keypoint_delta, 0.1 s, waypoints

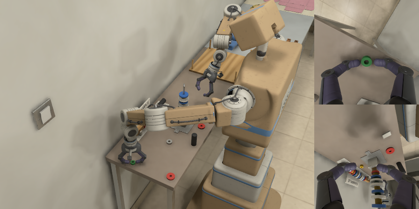R 218 1144 1465, -38 91 -18, 43 0 -90, 45, tips 0 -31 130, 0 30 131. L -144 1278 1088, 0 100 0, -100 0 -1, 30, tips 0 24 129, 0 -22 129. Base. Camera 1275, -1 64 77, 100 2 0

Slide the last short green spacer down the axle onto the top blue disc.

R500500500499500505502500497t500499501i500501500 L501500500524500500473501500t500494499i500509497 B500500500
